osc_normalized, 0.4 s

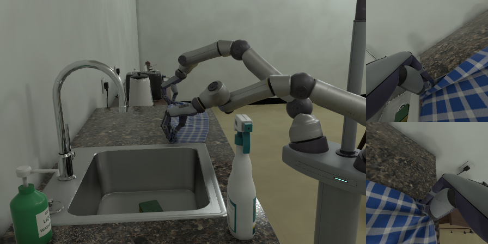R 300 -825 939, 0 1 -100, 66 -75 -1, 0, tips 15 35 136, 22 50 136, 6 51 137, -12 52 134. L 589 -386 939, 24 -25 -94, -79 51 -34, 0, tips 14 -40 137, 23 -55 138, 6 -56 139, -12 -54 134. Camera 1336 766 1387, -55 -78 -28, -81 58 -3

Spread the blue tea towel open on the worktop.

[-0.001, 0.000, 0.000, 0.000, 0.000, 0.000, 0.57, -0.026, -0.287, 0.094, 0.021, 0.273, 0.078, 0.000, 0.210, 0.043, -0.010, 0.179, 0.005, -0.001, 0.000, 0.000, 0.000, 0.000, 0.000, 0.55, -0.031, 0.344, 0.120, 0.025, -0.276, 0.075, 0.000, -0.261, 0.056, -0.010, -0.173, 0.010]
